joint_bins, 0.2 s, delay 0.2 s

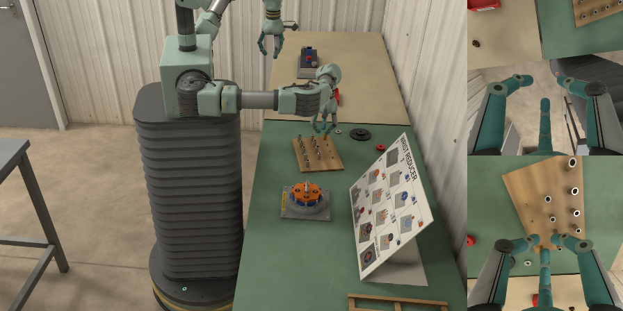R joints 90 12 -98 81 -119 99 82, 534 -14 975, 0 0 -100, -73 69 0, 21, tips 0 -19 147, 16 10 147, -16 9 147. L joints 142 52 -118 125 -90 104 -46, 355 252 1195, 0 0 -100, 22 -97 0, 45, tips 0 31 147, 27 -15 147, -27 -15 147. Torso joints 429. Base. Camera 169 -1532 1965, 0 81 -59, 100 -3 -4

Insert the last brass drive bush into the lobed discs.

123 115 127 106 129 125 121 38 128 128 128 128 128 128 128 128 128 128 128 128 128 128 128 128 81 128 128 128 128 128 128 128 128 128 128 128 128 128
